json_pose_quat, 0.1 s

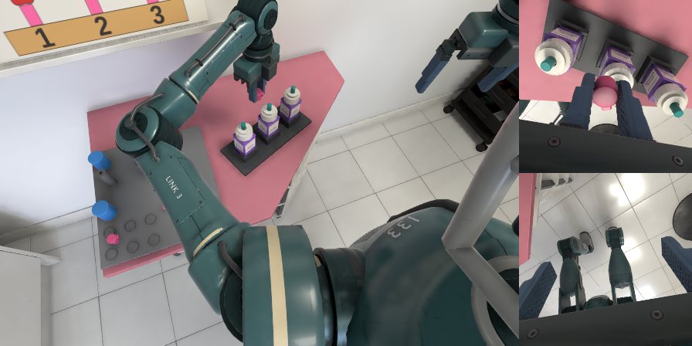R 392 -140 357, 0 0 -100, 0 -100 0, 110. L 525 219 202, 0 0 -100, 76 -65 0, 23. Base. Camera 54 235 705, 44 -2 -90, -4 -100 1
{"right": {"position": [0.392, -0.140, 0.357], "rotation": [0.000, 1.000, 0.000, 0.000], "gripper": 0.110}, "left": {"position": [0.525, 0.219, 0.202], "rotation": [0.001, -0.907, -0.421, 0.002], "gripper": 0.023}, "base": [0.000, 0.000, 0.000]}

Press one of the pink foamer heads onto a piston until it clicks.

{"left": {"position": [0.553, 0.173, 0.210], "rotation": [0.002, -0.907, -0.421, -0.002], "gripper": 0.014}}
